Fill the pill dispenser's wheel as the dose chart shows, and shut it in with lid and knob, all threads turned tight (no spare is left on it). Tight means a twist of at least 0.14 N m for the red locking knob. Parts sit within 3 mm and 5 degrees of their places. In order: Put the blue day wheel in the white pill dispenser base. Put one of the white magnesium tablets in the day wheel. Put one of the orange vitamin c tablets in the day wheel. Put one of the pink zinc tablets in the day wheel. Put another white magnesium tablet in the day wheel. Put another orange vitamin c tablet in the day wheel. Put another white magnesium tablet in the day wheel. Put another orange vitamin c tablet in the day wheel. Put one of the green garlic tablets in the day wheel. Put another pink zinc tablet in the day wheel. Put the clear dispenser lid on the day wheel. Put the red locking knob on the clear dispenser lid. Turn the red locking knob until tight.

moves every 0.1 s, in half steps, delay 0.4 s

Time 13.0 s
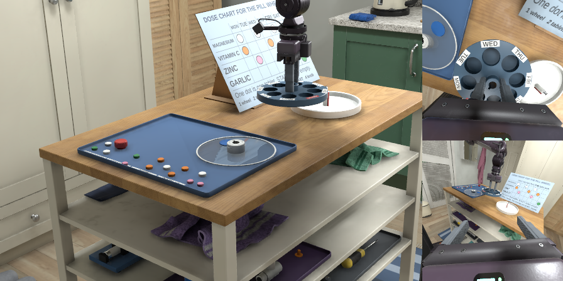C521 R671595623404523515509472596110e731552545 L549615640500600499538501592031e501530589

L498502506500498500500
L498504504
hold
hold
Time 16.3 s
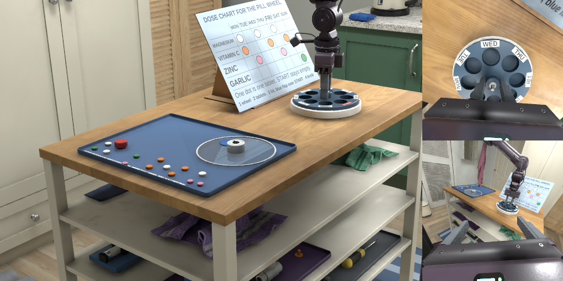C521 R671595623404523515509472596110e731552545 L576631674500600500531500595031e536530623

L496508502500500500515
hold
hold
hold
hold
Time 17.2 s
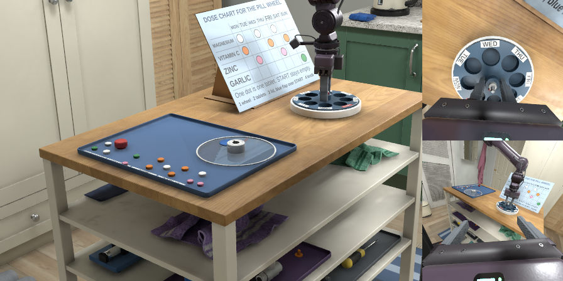C521 R671595623404523515509472596110e731552545 L575632674500600500531500595040e536530623

hold
hold
L500506504
L500506506
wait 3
L498486504
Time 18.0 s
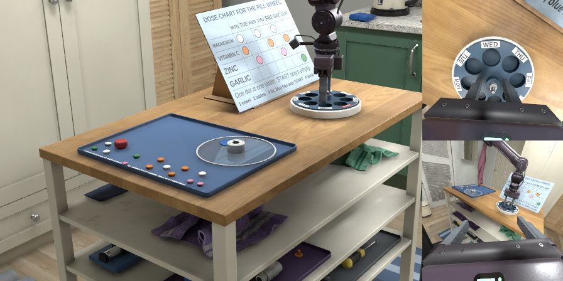C521 R671594623404523515509472596110e731552545 L575632674500600500531500595046e536530623

L494464502502502502500
L474440495504506504500
L449430484506508506481
L414450470508510508500
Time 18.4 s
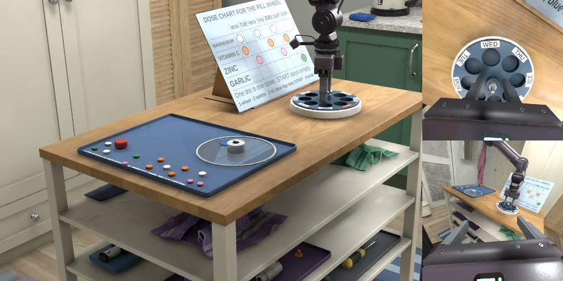C521 R671595623404523515509472596110e731552545 L575631674500600500531500595046e536530623

L390478459508510510500
L380496454508510510500
L378504452506512510500e420468426
L380506454506512510500e430466423
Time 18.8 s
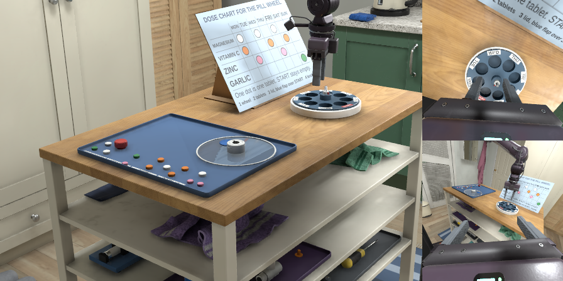C521 R671595623404523515509472596110e731552545 L565617670495600506537496593046e521522617

L382506456508510510500
L380506452509510512500
L378504452507510512500
L378504454506510510500
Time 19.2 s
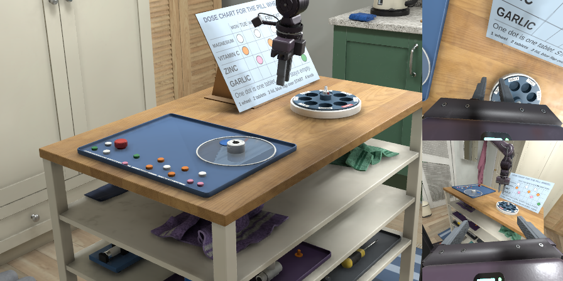C521 R671594623404523515509472596110e731552545 L538616659489599513545493589027e503516601

L378506454506512510500
L378504454507512512500
L380504454507510512500
L378504452507510512500
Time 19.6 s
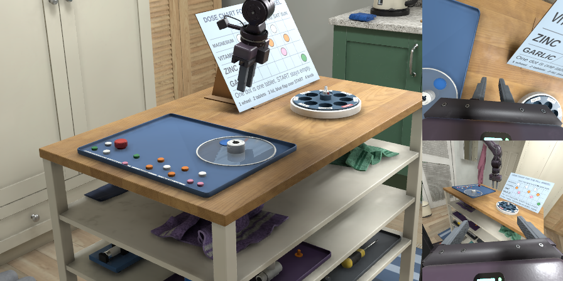C521 R671594623404523515509472596110e731552546 L512616648482596520553492585027e493510582

L378504452507510512500
L378504454507510512500e496466426
L376504454507510512500e501470436
L378504454509510512500
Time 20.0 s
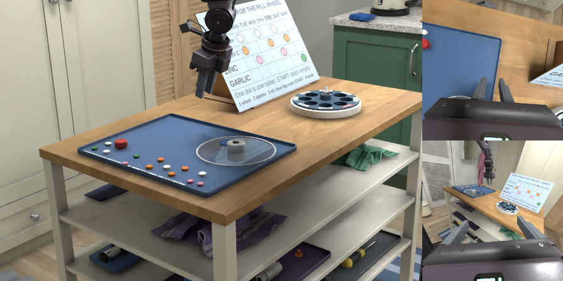C521 R671594623404523515509472596110e731552546 L485616637476593527560493579027e489503566

L378506452507510514500
L382516454507510514500
L388530457507510514500
L410548468505508512500
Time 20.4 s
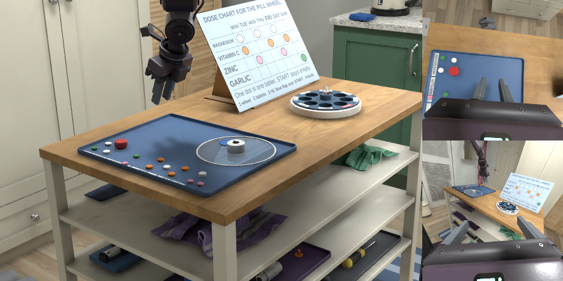C521 R671594623404523515509472596110e731552546 L459615626470589534567494574027e489499557

L439560479504506510500
L468554492502504508500
L486540497502502504500
L496526498
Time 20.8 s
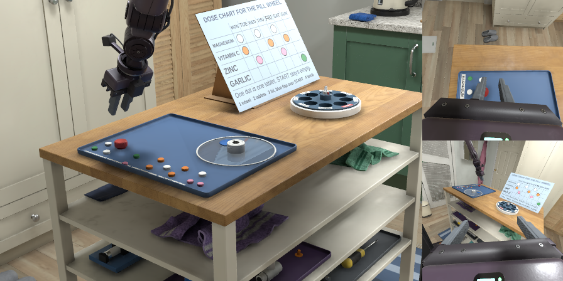C521 R671594623404523515509472596110e731552546 L436620617464584540573498569027e489502561

L498518500500500502500
hold
L494512502
L494510502
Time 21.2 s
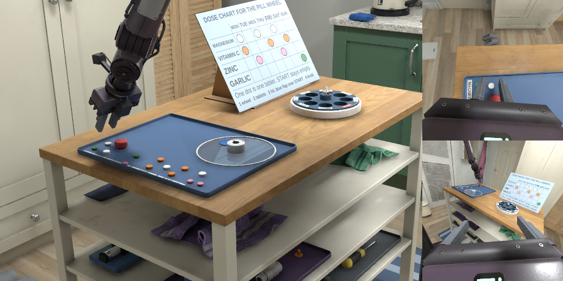C521 R671594623404523515509472596110e731552546 L432628615462582543574499567027e489509568

hold
hold
hold
hold
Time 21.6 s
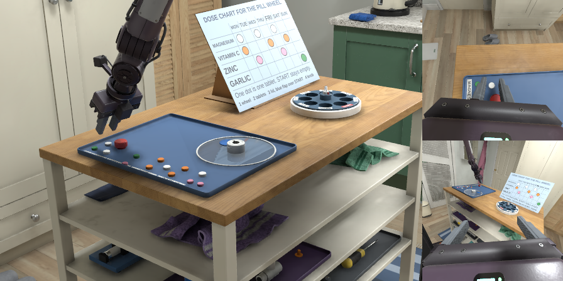C521 R671594623404523515509472596110e731552546 L432629615461582543574500567027e490509569

hold
L494508500
L492508498
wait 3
L494522502
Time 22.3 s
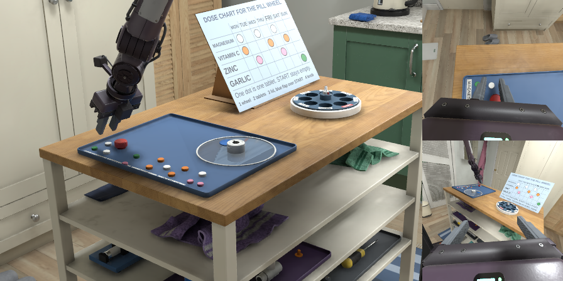C521 R671594623404523515509472596110e731552546 L432629615461582543574500567027e490509569

L494538502
L494542502
L494536500
L494524498
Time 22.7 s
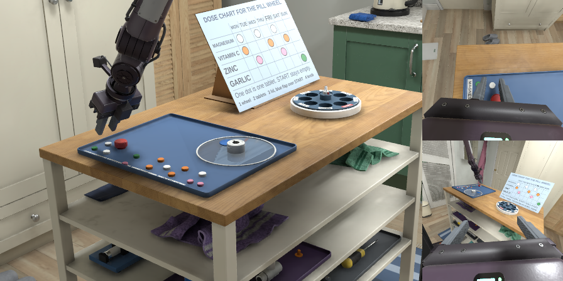C521 R671594623404523515509472596110e731552546 L432630615461582543574500567027e490511570

L494512500
hold
L494508502500500500486
hold
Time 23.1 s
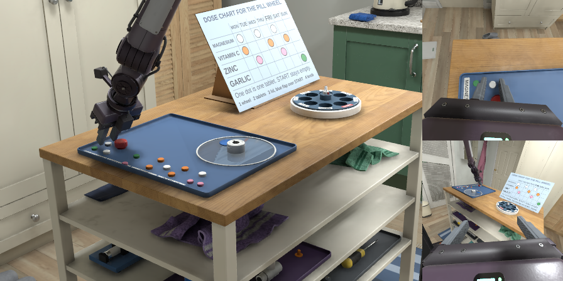C521 R671594623404523515509472596110e731552546 L432636615461582543574500567027e492517574

hold
hold
hold
hold
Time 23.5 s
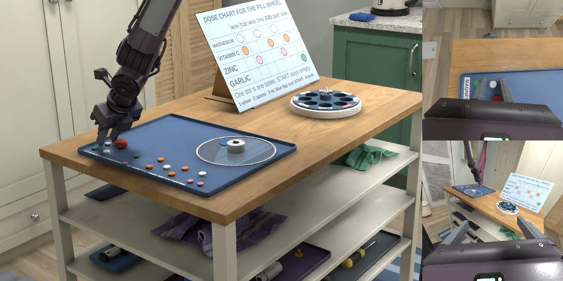C521 R671594623404523515509472596110e731552546 L432636615461582543574500567027e492517574

hold
L494508502500500500496
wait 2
L498488502498504498505
L506468506498508498500
L533454512496514498500
L565452525494520498500
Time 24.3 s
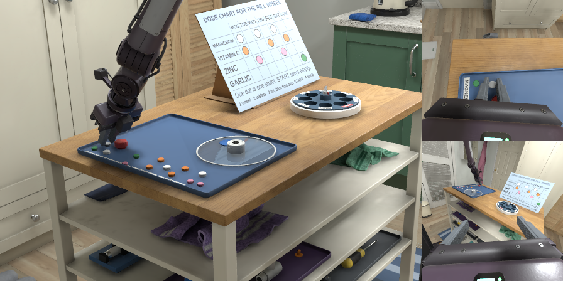C521 R671594623404523515509472596110e731552546 L432636615461581543574500567016e492517574

L594466537494524496500
L612486545494528496500
L618500546494528496500
L618506546496526496500
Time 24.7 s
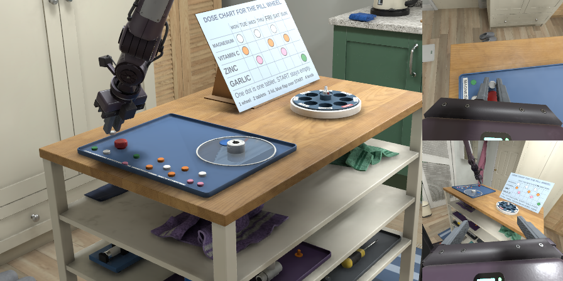C521 R671594623404523515509472596110e731552546 L440626617466583544581501559016e489505565

L620508546496526496500
L620506544496528496500
L622506544498528496500
L622506544500526498500
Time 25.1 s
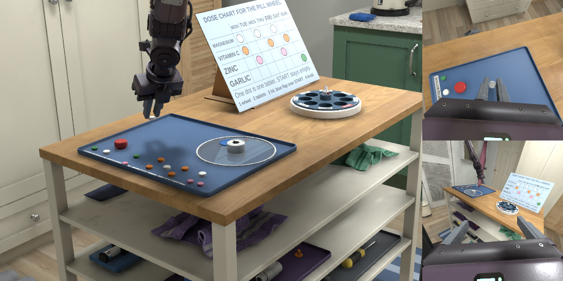C521 R671594623404523515509472596110e731552546 L466624627477586547591502541016e489501561

L620506544500526498500
L620506546500528498500
L620506544500528498500
L620506544502526498500
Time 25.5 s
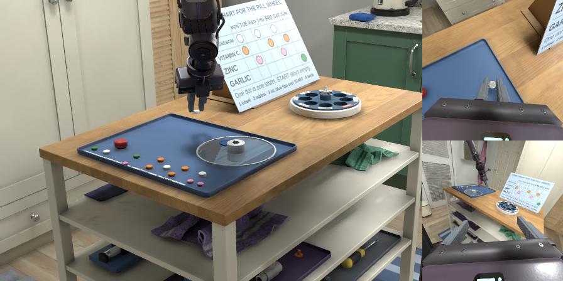C521 R671594623404523515509472596110e731552546 L494624636489587549598501522016e489503564

L620504546502526498500
L622504546502526498500
L622504546504526498500
L620504544506526498500
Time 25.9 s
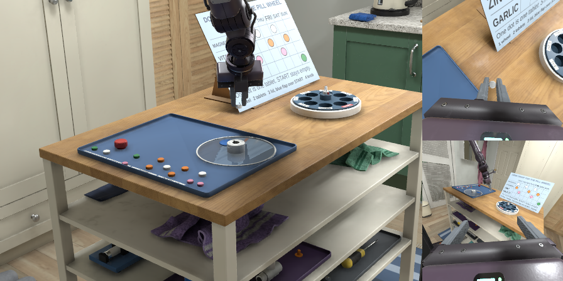C521 R671594623404523515509472596110e731552546 L521624645500586550600499501016e490509571

L618504544506526500500e529532561
L614508543506526500500
L596512537506524500500
L575518528506518498500
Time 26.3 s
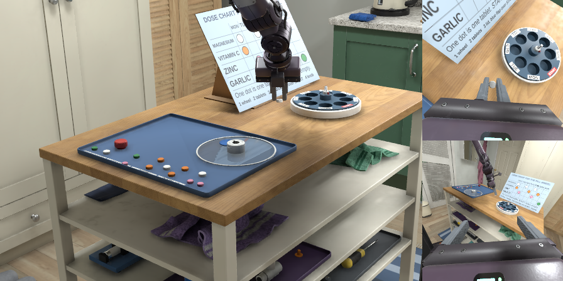C521 R671595623404523515509472596110e731552546 L549624655511585552598499481016e494517583

L549520520504512498500
L525520511502508500500
L508516506502506500500
L502514504
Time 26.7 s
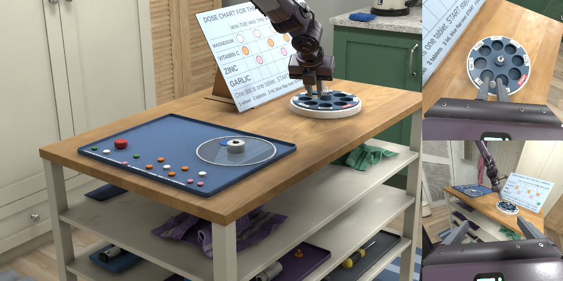C521 R671595623404523515509472596110e731552546 L570625663520582553594500465016e501524594

hold
hold
hold
L498506502
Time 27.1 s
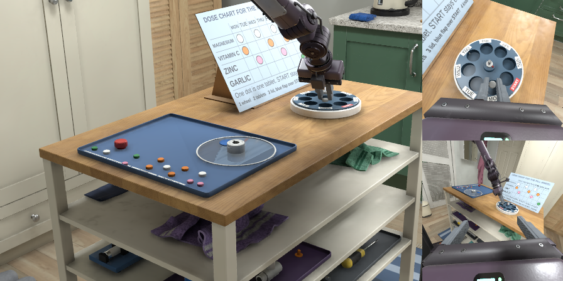C521 R671594623404523515509472596110e731552545 L574628664523581553592500460016e504527597

hold
L498510504
L498514506
L500514506
L498510504
L498508504
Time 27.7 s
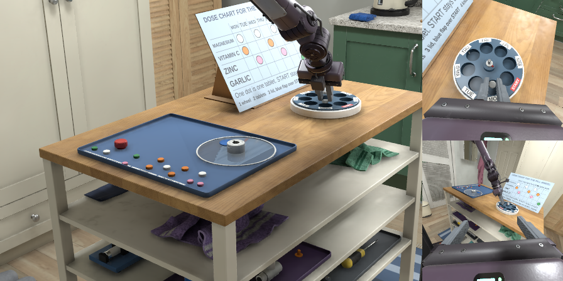C521 R671594623404523515509472596110e731552546 L574629664523581553592500460016e504527597

hold
hold
L498504502
hold
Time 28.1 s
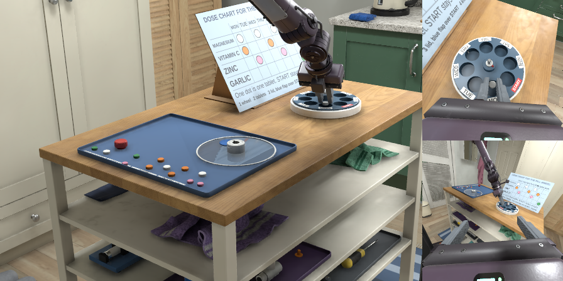C521 R671595623404523515509472596110e731552546 L574630664523582553592500460016e505528597

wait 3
L498504504
hold
L500504504
hold
hold
L498504504500500500510
L498504502500500500505
hold
hold
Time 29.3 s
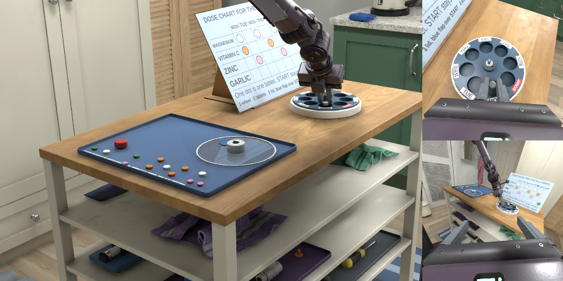C521 R671594623404523515509472596110e731552546 L575630664523581553592500460016e505528597

hold
hold
L498504504500500500507
hold
hold
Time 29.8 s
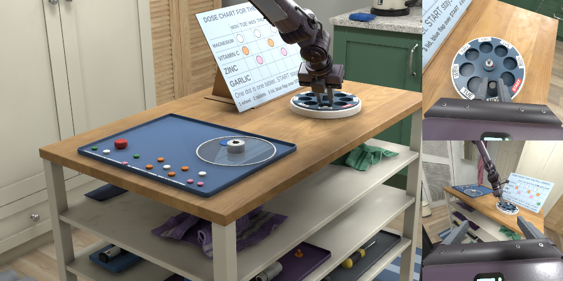C521 R671594623404523515509472596110e731552546 L575630664523581553592500460021e505528597

hold
hold
hold
hold
hold
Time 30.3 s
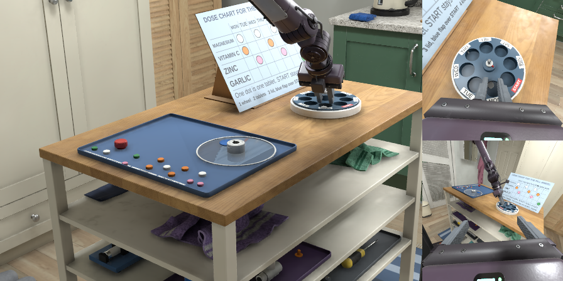C521 R671594623404523515509472596110e731552546 L574630664523581553592500460028e505528597

L498502500506500496484
L498500498514500493500
L496502496520500491500
L496504498520500491500
L496504500514500493500
hold
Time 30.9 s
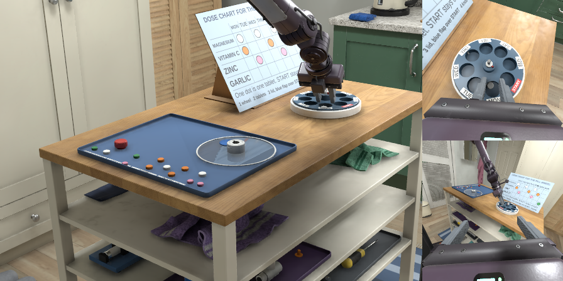C521 R671595623404523515509472596110e731552546 L574630664525578557592500460028e504528596

hold
L498506504500502500488
hold
hold
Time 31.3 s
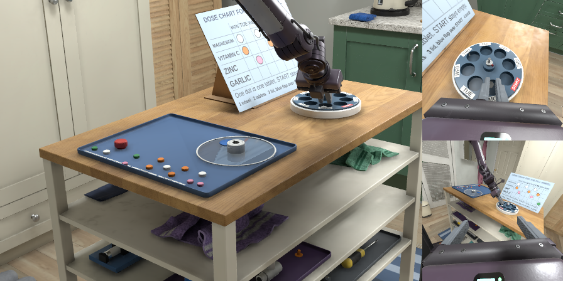C521 R671594623404523515509472596110e731552546 L574630663528571565592500461012e503530593

L498510502
L498518502
L500520504
L500518504
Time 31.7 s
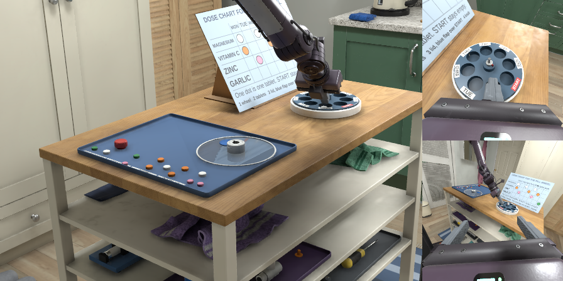C521 R671594623404523515509472596110e731552546 L574630663529571565592500460000e503530593

L500512502
L502510500
L504510500
hold
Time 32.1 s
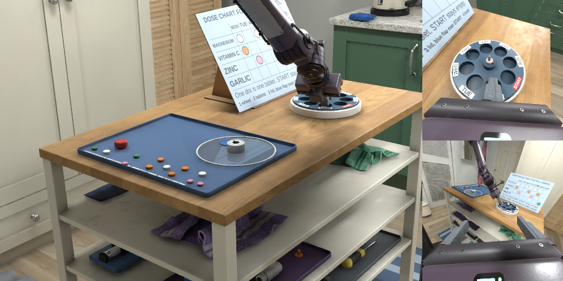C521 R671594623404523515509472596110e731552546 L574632663529571565592500460000e504531594

L502510500498500500500
L502508500
L500498500
L500488500494500502500
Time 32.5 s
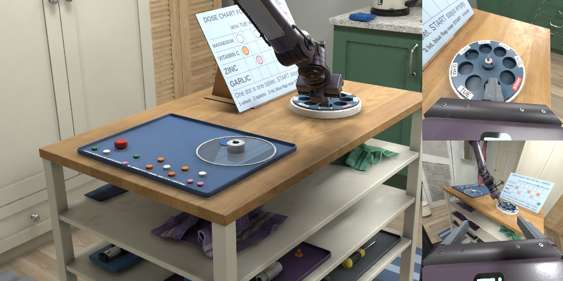C521 R671594623404523515509472596110e731552546 L575632663528570565592500460000e505532594

L496486508486500505500
L495494512478500509529
L494500508484500507500
hold
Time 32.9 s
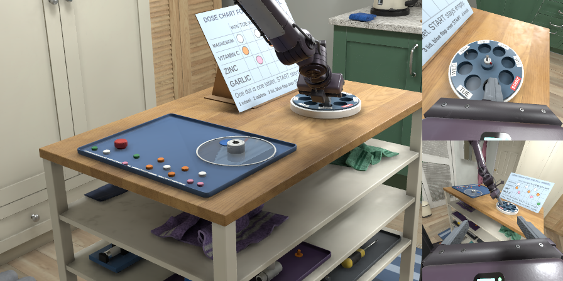C521 R671595623404523515509472596110e731552546 L575631663528572564592500460000e504530594

hold
hold
hold
hold
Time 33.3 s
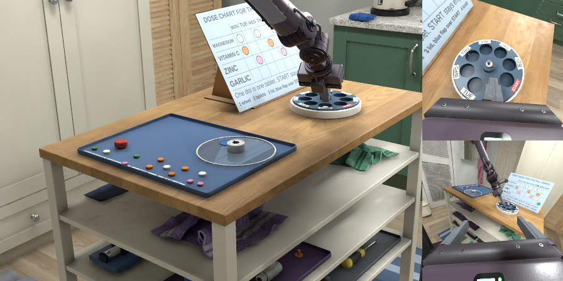C521 R671595623404523515509472596110e731552546 L575629664525579556592500460000e504528596

hold
hold
hold
L488490497498494500500
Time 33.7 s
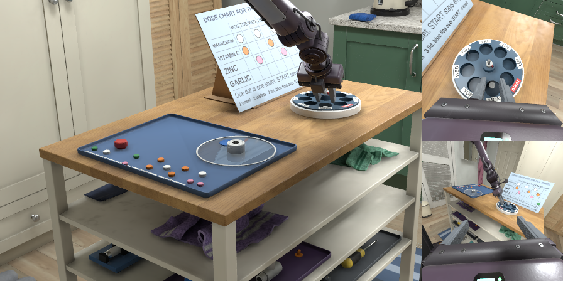C521 R671594623404523515509472596110e731552546 L575629664525579556592500460029e504528596

L473476485494488500497
L446476467490480498500
L421486448488472499500
L401496433488468501500
L390502427488464501500
L386506425490462500500
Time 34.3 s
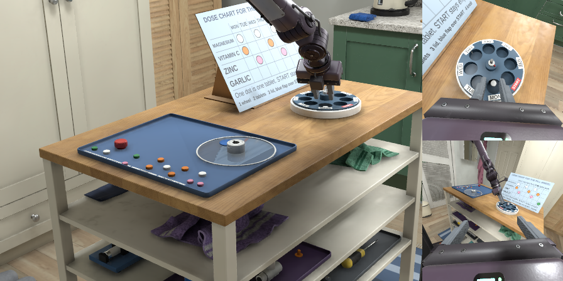C521 R671595623404523515509472596110e731552546 L571625661521580556594499466029e500524591

L388506425490462500500
L388506423492464500500
L388506423494464500500
L386506425494462502500
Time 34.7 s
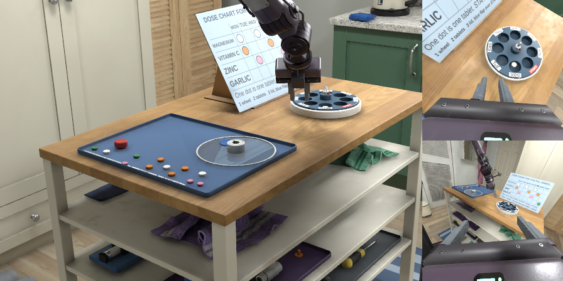C521 R671594623404523515509472596110e731552546 L549624646507585552600497492026e492514577

L388504425496462504500
L386504423498462504500e497450448
L386504423500462504500e502456450
L386504425502462504500
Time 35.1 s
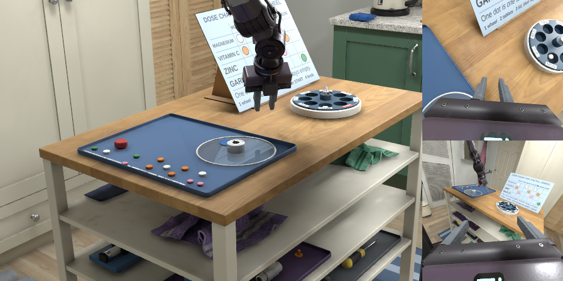C521 R671594623404523515509472596110e731552546 L524624628493588547598497520026e489503565

L386506423502462504500
L388506425504464506500
L390506427504464506500
L405512439504468506500
